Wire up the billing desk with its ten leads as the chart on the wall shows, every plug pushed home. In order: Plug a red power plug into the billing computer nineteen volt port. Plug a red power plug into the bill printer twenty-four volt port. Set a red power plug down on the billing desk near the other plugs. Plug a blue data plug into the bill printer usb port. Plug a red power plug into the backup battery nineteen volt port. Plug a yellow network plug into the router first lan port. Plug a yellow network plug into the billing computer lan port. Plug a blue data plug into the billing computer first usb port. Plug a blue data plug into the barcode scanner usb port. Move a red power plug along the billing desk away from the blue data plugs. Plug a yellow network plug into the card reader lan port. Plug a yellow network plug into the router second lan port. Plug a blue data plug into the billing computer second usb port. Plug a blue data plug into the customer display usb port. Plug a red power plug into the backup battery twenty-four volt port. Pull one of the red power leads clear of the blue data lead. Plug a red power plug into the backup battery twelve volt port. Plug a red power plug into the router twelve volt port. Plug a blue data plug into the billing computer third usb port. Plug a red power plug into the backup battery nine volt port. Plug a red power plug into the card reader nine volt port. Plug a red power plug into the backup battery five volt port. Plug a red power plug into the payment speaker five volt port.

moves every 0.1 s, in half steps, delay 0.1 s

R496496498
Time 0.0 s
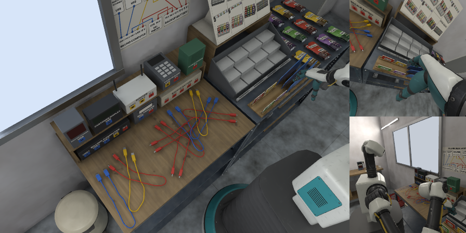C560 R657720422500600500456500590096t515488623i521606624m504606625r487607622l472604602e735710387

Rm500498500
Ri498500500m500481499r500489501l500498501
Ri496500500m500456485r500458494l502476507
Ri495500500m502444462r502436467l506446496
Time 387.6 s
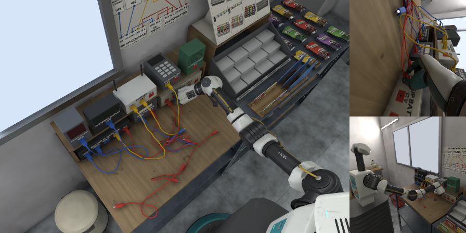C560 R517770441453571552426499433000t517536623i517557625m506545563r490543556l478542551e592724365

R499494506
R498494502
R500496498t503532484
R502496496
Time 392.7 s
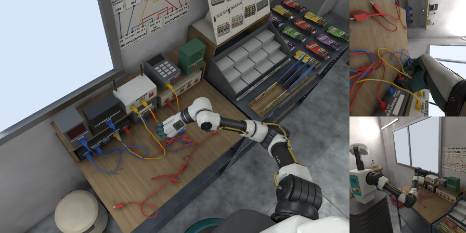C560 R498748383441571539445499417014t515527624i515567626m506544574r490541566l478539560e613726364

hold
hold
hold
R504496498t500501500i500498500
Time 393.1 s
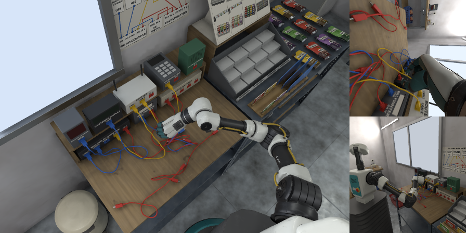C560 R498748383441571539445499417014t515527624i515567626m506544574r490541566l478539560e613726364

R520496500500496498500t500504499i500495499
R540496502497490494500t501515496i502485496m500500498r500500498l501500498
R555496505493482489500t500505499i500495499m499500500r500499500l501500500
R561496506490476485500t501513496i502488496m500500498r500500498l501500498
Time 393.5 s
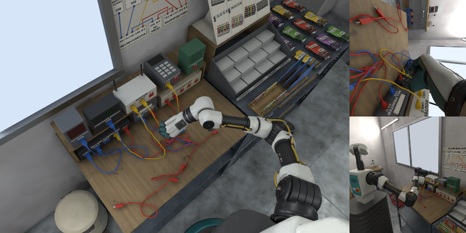C560 R503748384441573535448500414001t515535623i516558624m506544573r490541565l479539559e620711370

R563496510490472483500t500497501i499502501m500500501r500500501l500500501
R565496510492470481500t501507498i501492497m500500498r500500498l500500499
R561496508492466479500t500495502i499504502m500500501r500500501l500500501
R557498506492466479500t499493502i499507502m500500501l500500501
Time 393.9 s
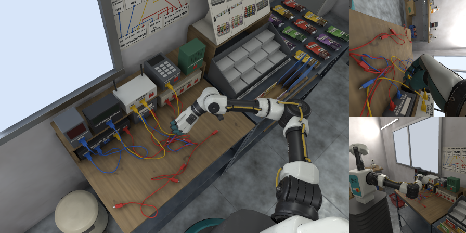C560 R516748386446581520466501406000t516539622i517553622m506544572r490540565l479539558e622694374

R549504505494466477500m500500502
R541510504496468476500
R526514501496470478500
R518516500498474480500
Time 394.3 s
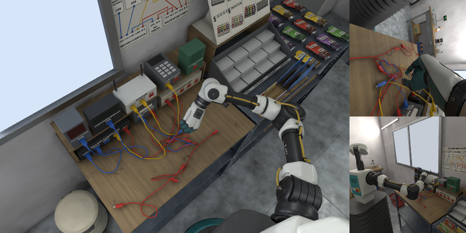C560 R525749387454588507485500401006t515532624i516561625m506544574r490540566l479539560e618704373

R510520497500478482500
R506522497501482486500
R502524498499488492500
R502522498500494496500
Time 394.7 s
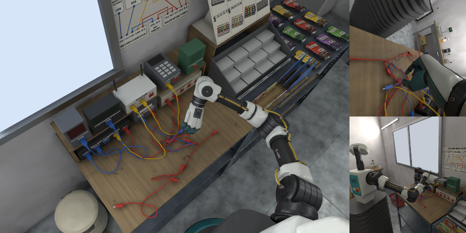C560 R528754387465593499503500400007t515531624i516561625m506544574r490540566l478539560e606718369

R502516496
R502508496
R502502498
hold
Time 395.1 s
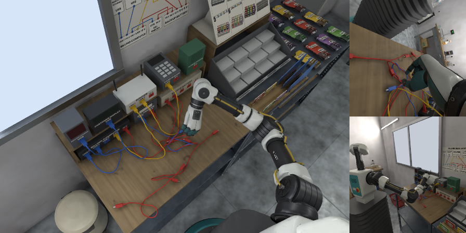C560 R528758387466594498504500400007t515531624i516561625m506544574r490540566l478539560e605720368

hold
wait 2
R502506496502502500500t500502500i500499500
R504514496502504500500t501508498i501493498m500500498r500500498l500500498
R506522495500506500500t500503500i500498500m500500499r500499500l501500500
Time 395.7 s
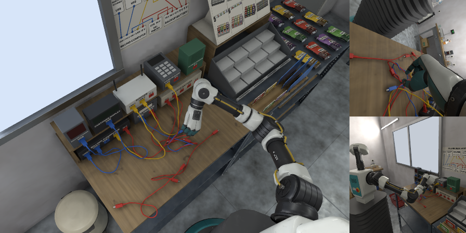C560 R529759387466594499503500400005t515532624i516561625m506544574r490540566l478539560e606720368

R506524497500506500500t501508498i501493498m500500498r500500498l501500498
R504522498t500499500i500501500m500500501r500500501l500500501
R502518498t499496501i499504501l500500501
R500514498t499494502
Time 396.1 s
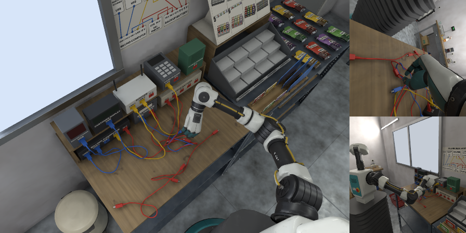C560 R529764387466594500500500400000t516538623i517555623m506544573r490540565l479539558e608721367

R500510496m500500501
hold
R502498498
hold
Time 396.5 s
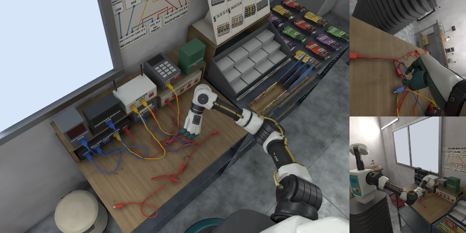C560 R529767386466594500500500400005t515532625i515561625m506544574r490540566l479539560e607723366

hold
hold
Rt500507500i500496501
hold
Ri501494500
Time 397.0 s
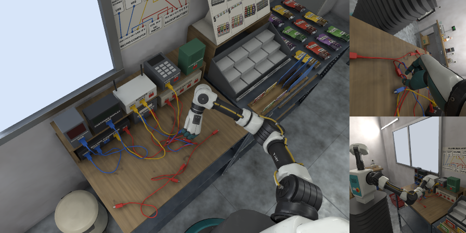C560 R529767387466594500500500400002t515535625i515560626m506544574r490540566l479539560e607723366

Rt500506500i501492499
Rt500505500i501493499
Rt500507500i501493499
Rt500507499i501492498
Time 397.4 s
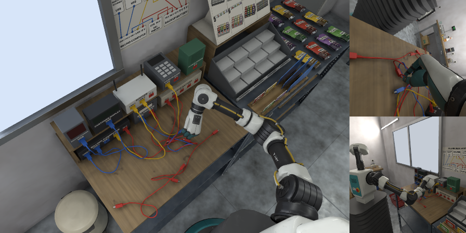C560 R529767387466594500500500400000t515540626i516555627m506544574r490540566l479539560e607723366

Rt500507498i501493498
Rt501514496i503485495m500500498r500500498l500500499
Rt502521493i504479492m500500497r500500497l501500497
R504492500t502523491i504476490m500500497
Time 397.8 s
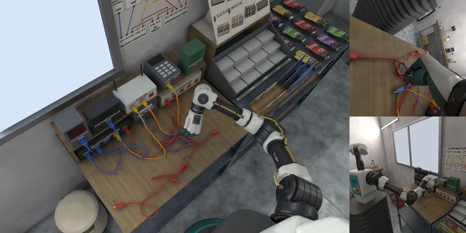C560 R529767387466594500500500400000t515541626i517555626m506544573r490540564l479539558e607723366

R508484503m500500497r500500497
R513476509m500500497r500500497l501500497
R517472510m500500497
R519468512m500500497r500500497
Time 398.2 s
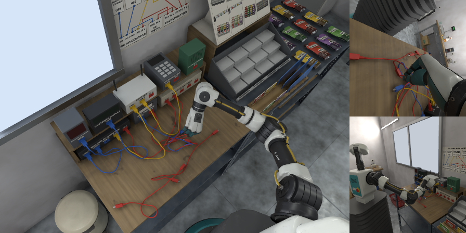C560 R532763388466594500500500400000t516542626i517554626m506544569r490540561l479539555e609719368

R521466514m500500497r500501497l500500498
R524462516t501521492m500500497l500500498
R524462516m500500497r500501498
R521464514m500500497r500501498l500501499
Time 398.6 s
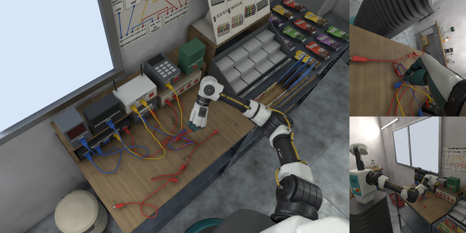C560 R536756392466594500500500400000t515541626i517551626m506544565r490541558l479539553e613711371

R519468514m500501498l500501499
R517472512m500501498
R515474509r499501499l500501499
R513480507
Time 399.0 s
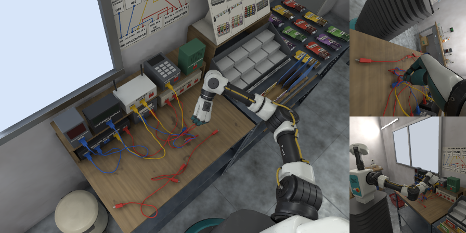C560 R539751395466594500500500400000t515541626i517551626m506545563r490542557l479540552e616705373

R511484505r499501499l500501499
R506490501r500501499
R504492500
hold
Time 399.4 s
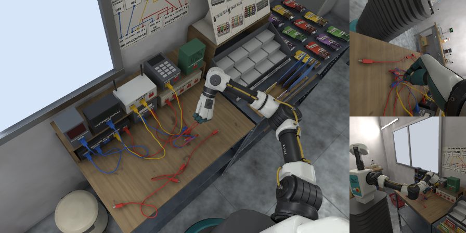C560 R541749396466594500500500400000t515541626i517551626m506545563r490543556l478541551e616703373

hold
hold
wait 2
R500494504502502500500
R499490512502506502500
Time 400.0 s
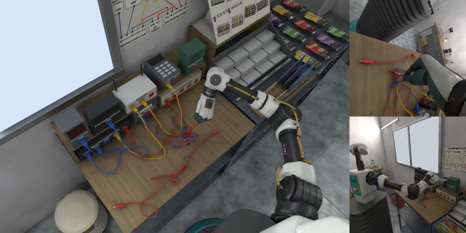C560 R541749396466594500500500400000t515541626i517551626m506545563r490543556l478541551e617703373

R496484520504508504500
R492480525505508506500
R491482529507510507500
R489488535507514507500
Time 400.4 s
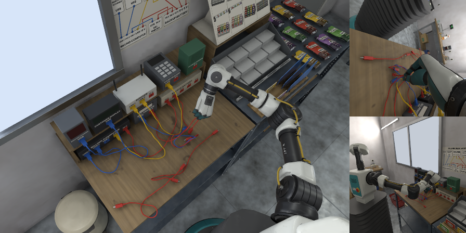C560 R539747401463593505495503400000t515541626i517551626m506545563r490543556l478541551e615703373

R497502530507514505500
R504518518502512502500
R514530503499506494500
R519534488497500490500
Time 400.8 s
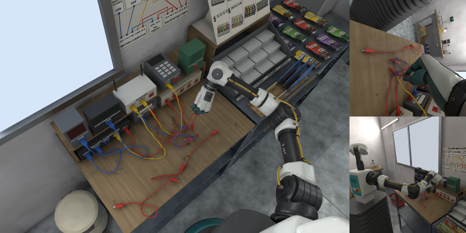C560 R539748407461592510487505401000t515541626i517551626m506545563r490543556l478541551e616703373

R522534480495498488500
R524532476493496489500
R526532473493496489500
R527530473493496489500
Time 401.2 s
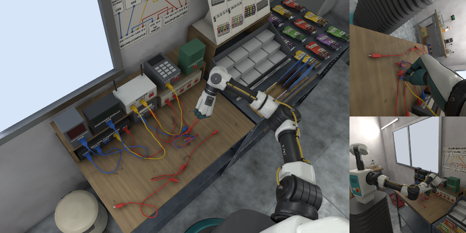C560 R544756404469595506488502401000t515541626i517551626m506545563r490543556l478541551e617705372

R528530475495496488500
R526530475495496488500
R522530476495498490500
R518530478493500493500
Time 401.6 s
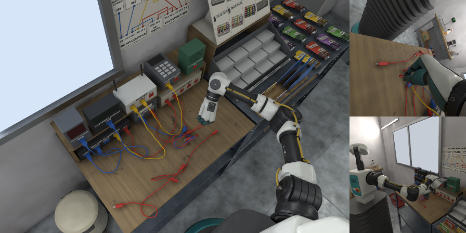C560 R549763400476597502490500400000t515541626i517551626m506545563r490543556l478541551e618706372

R516526482495500494500
R513524485495500494500
R509516487
R505510491
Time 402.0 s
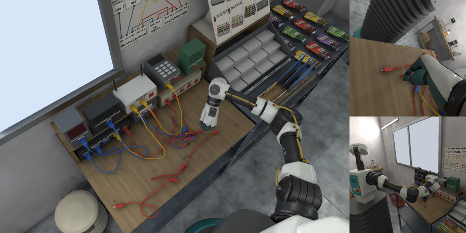C560 R552770396480598498490496401000t515541626i517551626m506545563r490543556l478541551e619709371

R503504494
R501502494498500498500
R502500496
R500498498500502500500
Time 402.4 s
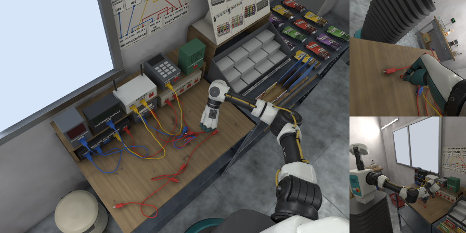C560 R553771395481598497490495401000t515541626i517551626m506545563r490543556l478541551e619710370

hold
hold
R502496496
hold
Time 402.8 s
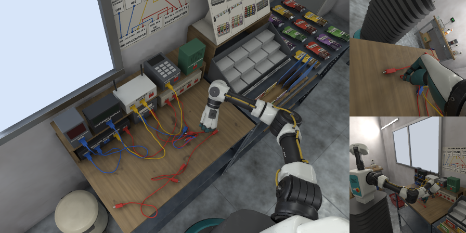C560 R553771395481598497489495401000t515541626i517551626m506545563r490543556l478541551e619710370

hold
hold
Rt502519493i503483493m500500501r500500501l500500501
Rt501508497i501494497m500499505r500499504l501499503
Rt500494499i499509501m500498508r500498508l501498507
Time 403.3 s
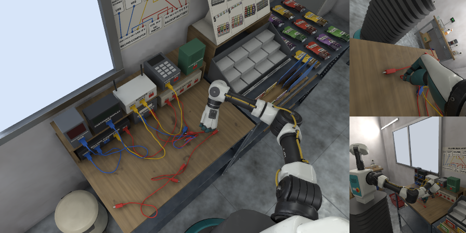C560 R553771395481598497490495401000t516540626i517551626m506545564r490542557l478541552e620709370

Rt500490498i499512500m500500506r500498505l500498504
Rt500490498i499513500m500500506l500499502
Rt500492499i499508499m500500505r500500502l500500502
Rt499497500i499502500r500500502
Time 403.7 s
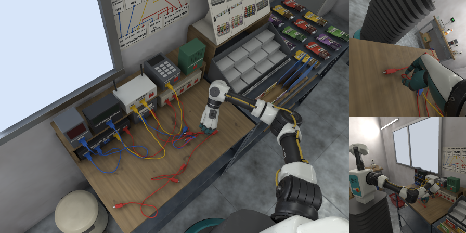C560 R553771395481598497490495401009t515530624i516564625m506544573r490540562l478539556e620709370

Rr500500502
R500492498t500501500r500500502l500500502
R500482498r500500502
R500464498l501500501
R502442496
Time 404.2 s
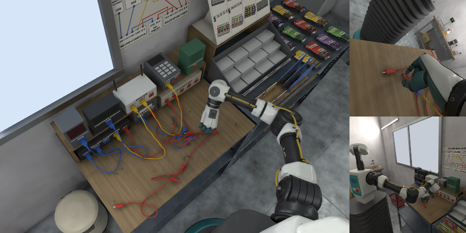C560 R553770395481598497490495401009t515530624i515564626m507543574r490540566l478539559e620707371

R502430496
R502430498
R500440498
R500456498
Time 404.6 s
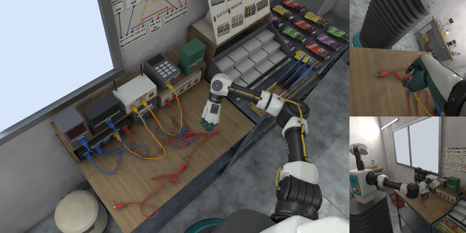C560 R553757395481598498489496401009t515530624i515564626m507543574r490541566l479539559e622693374

R500474496
R502488496
hold
hold
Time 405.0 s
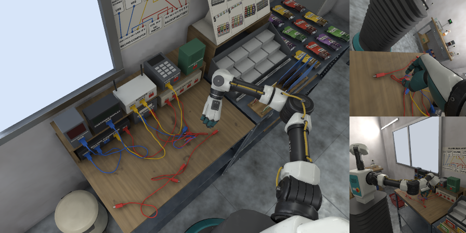C560 R553753395481598497490495401009t515530624i515564626m507543574r490541566l479539559e622690374

hold
hold
B499504495
B497515482
B495530464
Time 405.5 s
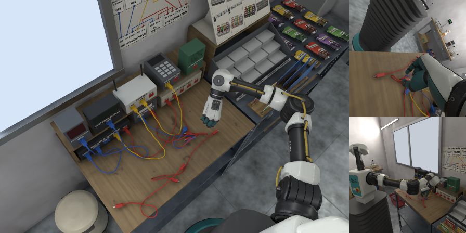C560 R554753395481598497488495401009t515530624i515564626m507543574r490541566l479539559e625690371

B494543449
B493550441
B493549442
B494542449
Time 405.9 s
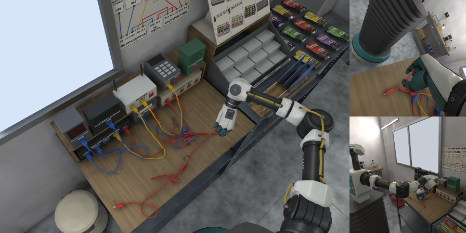C560 R571752379481598501474496404009t515530624i515564626m507543574r490541566l479539559e638689345

B495530463
B497514482
hold
hold
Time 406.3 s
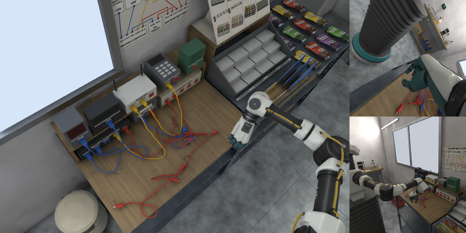C560 R581752369481598503465496406009t515530624i515564626m507543574r490541566l479539559e643691333

hold
hold
hold
hold
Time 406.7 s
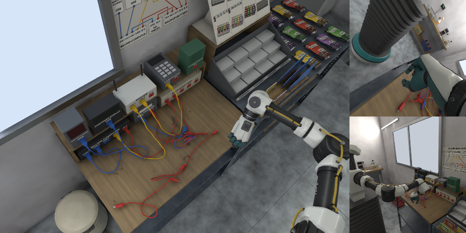C560 R581753371481598502465495406009t515530624i515564626m507543574r490541566l479539559e643690333

hold
hold
hold
hold
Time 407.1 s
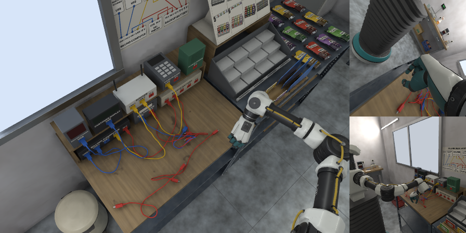C560 R581753371481598502465495406009t515530624i515564626m507543574r490541566l479539559e643690333

R482484500500502500500t500501500i500497499
R462470504500504500500t501508498i502490497m500500498r500500499l500500499
R438458508500512500500t501503500i501496499m499500500r500499500l500499500
R425456513502520498500t501509497i502491497m500500498r500500498l500500498
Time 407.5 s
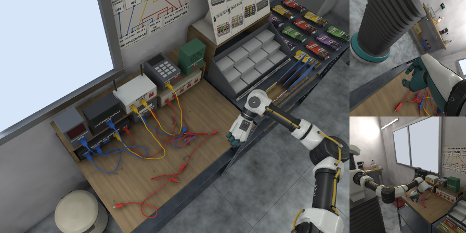C560 R576749372481598502463495407002t515534623i516558624m507543573r490541565l479539559e639700334

R411458517502528498500t501514495i502486495m500500497r500500497l500500497
R405462515502536500500t499500500i499501500m500500501r500500501l500500501
R403466516502540500500t500502500i500499500m500500499r500500499l500501500
R405470517502540500500t499492503i498510503m500500502r500500502l500500502
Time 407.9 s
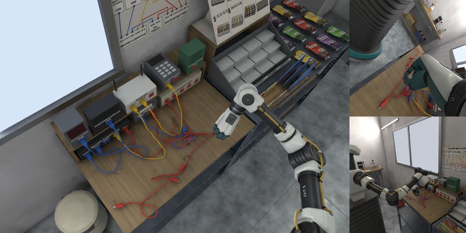C560 R558741375483598507444496417000t515539622i517553623m506543573r490540564l479539558e625712335

R407476517502540500500m500500501r500500501
R411482515502540500500m500500502r500500502
R415486514502540498500
R421492514502540498500
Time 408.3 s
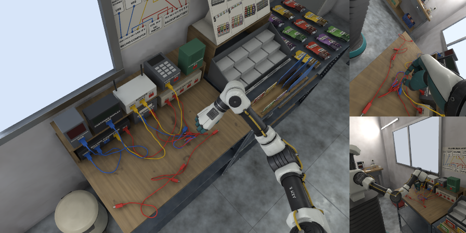C560 R539737379486598511424497436005t515532624i516561625m506543574r490540566l478539559e606720335

R429498513504540500500
R435502510504540500500
R443506510502540500500
R447512509502540498500
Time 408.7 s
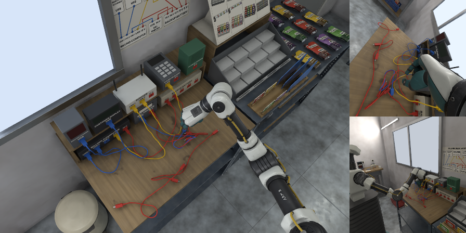C560 R525737382491598515409498459005t515532624i515561625m506544574r490540566l478539559e593725332

R457520508502540498500
R462524506502540498500
R472532503502540498500
R478536502502538498500
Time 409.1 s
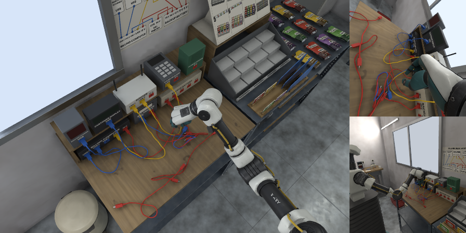C560 R516741384497599516401499487005t515532624i515561625m506544574r490540566l478539559e584731326

R484548502502536500500
R488556501502530500500
R492564499502518500500
R496558498502508500500
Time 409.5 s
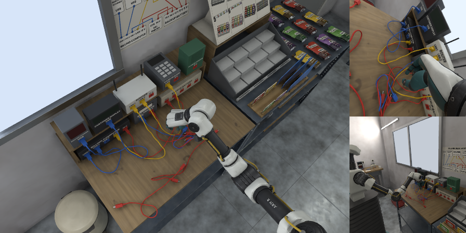C560 R513752385502599517400500510005t515532624i515561625m506544574r490540566l478539559e582737320

R500544496
R502530496
R500516498
R500508498
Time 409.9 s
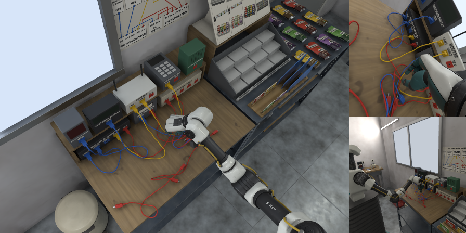C560 R512761385502598517401500512005t515532624i515561625m506544574r490540566l478539559e583740318

hold
R502498496
hold
hold
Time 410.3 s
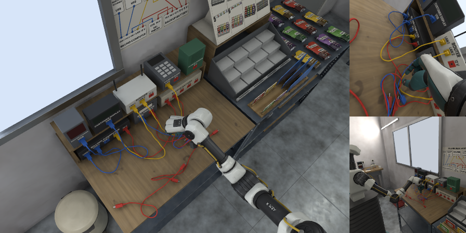C560 R512762385502598517401500512005t515532624i515561625m506544574r490540566l479539559e583740318

R500496498
hold
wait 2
R499500492500510500500
R499506488500518500500
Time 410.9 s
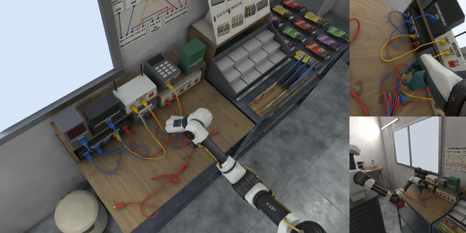C560 R512762385502598517401500514005t515532624i515561625m506544574r490540566l478539559e583740317

R499510486500526500500
R499510490500528500500
R499514492500522500500
R500514496500514500500
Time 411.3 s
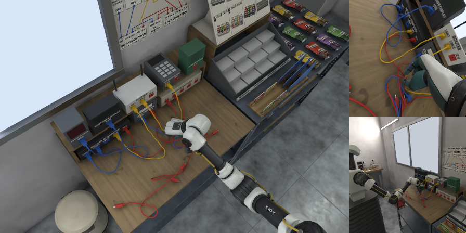C560 R512765383505599516405500531005t515532624i515561625m506544574r490540566l478539559e582744313

R500514496
R500512496
hold
R502500498
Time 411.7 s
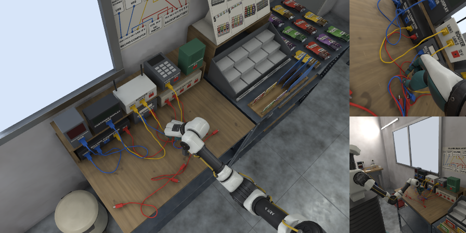C560 R512768383506599516406500533005t515532624i515561625m506544574r490540566l478539559e582745312

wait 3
Rt500506500i500496500
hold
Rt500506500
Rt500505500i500496500
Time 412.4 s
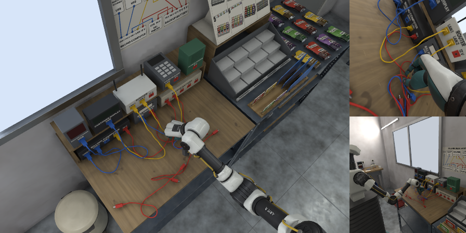C560 R512769383506599516406500533000t515536625i516558625m506544574r490540566l479539559e582745312

Rt500505500i500496500
Rt500505500i500496500
Rt500506500i500495500
Ri501495499
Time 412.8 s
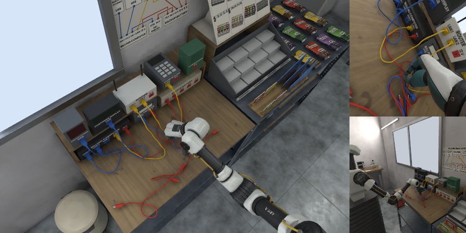C560 R512769383506599516406500533000t515541625i516555626m506544574r490540566l479539559e582745312

Rt500506499i501494498
Ri501496499
Rt501511496i502489496m500500499r500500499
Rt502519493i503481493m500500497r500500497l501500497
